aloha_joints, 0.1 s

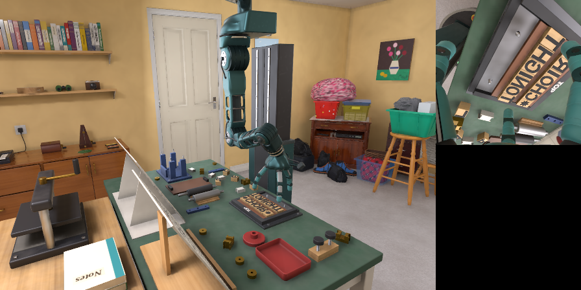R joints -85 -5 116 36 -111 95, 59 263 67, 12 2 -99, 99 5 12, 148, tips 0 -84 152, 73 42 152, -73 42 153. Torso joints 792. Base. Camera 695 1041 526, -43 -86 -26, -89 45 -3
[-1.489, -0.089, 2.027, 0.620, -1.934, 1.660, 1.00, 0.000, -0.084, 0.152, 0.073, 0.042, 0.152, -0.073, 0.042, 0.153, 0.792, 0.000, 0.000, 0.000]

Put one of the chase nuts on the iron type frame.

[-1.393, -0.039, 2.001, 0.646, -1.931, 1.691, 0.90, 0.000, -0.071, 0.152, 0.063, 0.036, 0.152, -0.064, 0.037, 0.152, 0.792, 0.000, 0.000, 0.000]
